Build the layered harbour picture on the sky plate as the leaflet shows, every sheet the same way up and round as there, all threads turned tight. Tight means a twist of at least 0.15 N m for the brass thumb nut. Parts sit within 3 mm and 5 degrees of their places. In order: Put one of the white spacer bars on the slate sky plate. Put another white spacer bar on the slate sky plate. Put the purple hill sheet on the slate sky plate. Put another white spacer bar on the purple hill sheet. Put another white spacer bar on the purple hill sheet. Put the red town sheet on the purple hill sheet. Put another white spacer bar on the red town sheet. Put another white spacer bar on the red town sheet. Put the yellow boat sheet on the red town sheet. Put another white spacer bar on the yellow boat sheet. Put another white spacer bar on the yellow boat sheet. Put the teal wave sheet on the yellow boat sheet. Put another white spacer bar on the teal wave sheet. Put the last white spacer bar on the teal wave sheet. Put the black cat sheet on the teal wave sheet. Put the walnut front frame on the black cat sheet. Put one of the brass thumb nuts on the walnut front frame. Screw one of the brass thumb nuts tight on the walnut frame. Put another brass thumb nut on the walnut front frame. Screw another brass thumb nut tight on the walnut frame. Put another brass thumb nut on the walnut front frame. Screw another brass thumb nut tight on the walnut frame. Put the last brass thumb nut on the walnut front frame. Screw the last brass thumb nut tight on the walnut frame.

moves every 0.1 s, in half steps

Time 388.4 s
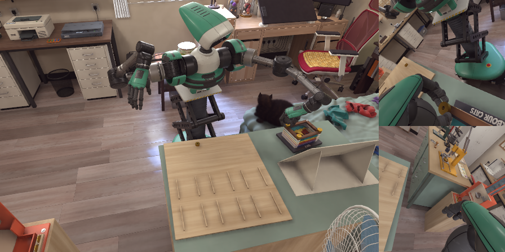C542 R448654471500600500474500403096t515488623i521606624m504606625r487607622l472604602e401661532 L630707489500600499592499461017t516469624i524437625m506436626r490458556l478458551e626656554

L496500498504562500500e440476442
L498498498502548500500e447468456
L498498498502546500500e445468462
L498496496500534500500
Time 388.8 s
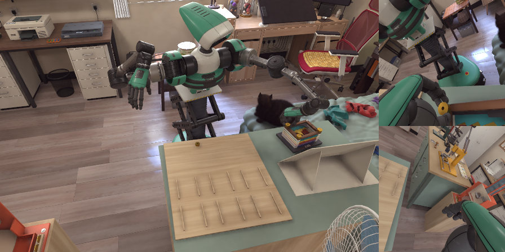C542 R448654471500600500474500403096t515488623i521606624m504606625r487607622l472604602e401661532 L630707489500600500572500431017t515469623i523438625m506437625r490457555l478458551e615651544

hold
Le490494495
hold
L498496496500500498500
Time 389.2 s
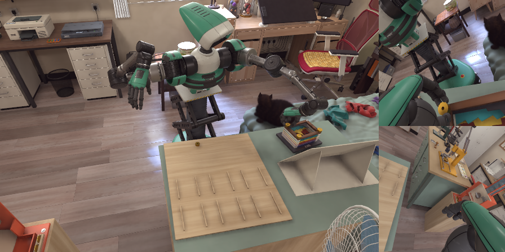C542 R448654471500600500474500403096t515488623i521606624m504606625r487607622l472604602e401661532 L630707489499600500564500423017t515469623i523438625m506436625r490457555l478458551e613649543

hold
L500500500500500500500
hold
hold
